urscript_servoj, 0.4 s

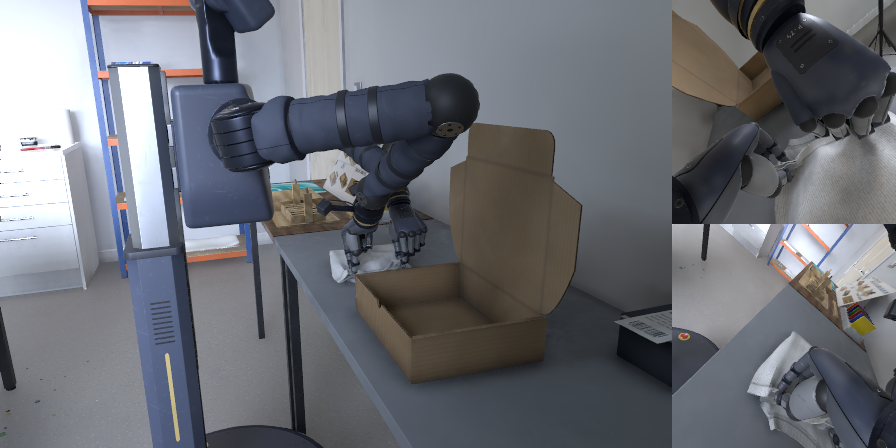R joints 101 31 -133 131 52 -21 28, 313 -27 29, 0 0 -100, 1 100 0, 0, tips 15 40 123, 16 54 124, 7 44 66, -10 41 58, -21 40 53. L joints 85 27 -109 103 94 -35 -21, 434 -29 26, 0 0 -100, 1 100 0, 0, tips 15 -40 123, 16 -55 123, 7 -45 63, -10 -42 57, -22 -42 51. Torso joints 638. Base. Camera -38 -1119 433, 27 93 -25, 96 -28 -4
servoj([1.7663, 0.5480, -2.3132, 2.2795, 0.9151, -0.3711, 0.4862]) # right
rq_move(255) # right
set_thumb([0.015, 0.040, 0.123]) # right
set_index([0.016, 0.054, 0.124]) # right
set_middle([0.007, 0.044, 0.066]) # right
set_ring([-0.010, 0.041, 0.058]) # right
set_little([-0.021, 0.040, 0.053]) # right
servoj([1.4917, 0.4659, -1.9045, 1.7926, 1.6420, -0.6078, -0.3614]) # left
rq_move(255) # left
set_thumb([0.015, -0.040, 0.123]) # left
set_index([0.016, -0.055, 0.123]) # left
set_middle([0.007, -0.045, 0.063]) # left
set_ring([-0.010, -0.042, 0.057]) # left
set_little([-0.022, -0.042, 0.051]) # left
set_torso([0.638])
set_base([0.000, 0.000, 0.0000])

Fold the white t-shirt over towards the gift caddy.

servoj([1.7716, 0.5432, -2.3066, 2.2835, 0.9216, -0.3765, 0.4911]) # right
set_thumb([0.019, 0.070, 0.108]) # right
set_index([0.022, 0.025, 0.108]) # right
set_middle([0.007, 0.045, 0.063]) # right
set_ring([-0.010, 0.042, 0.056]) # right
set_little([-0.022, 0.042, 0.051]) # right
servoj([1.4969, 0.4740, -1.9023, 1.8017, 1.6440, -0.6118, -0.3612]) # left
set_thumb([0.018, -0.059, 0.114]) # left
set_index([0.020, -0.036, 0.114]) # left
set_ring([-0.010, -0.042, 0.056]) # left
set_little([-0.021, -0.041, 0.051]) # left
set_base([0.000, 0.000, 0.0001])
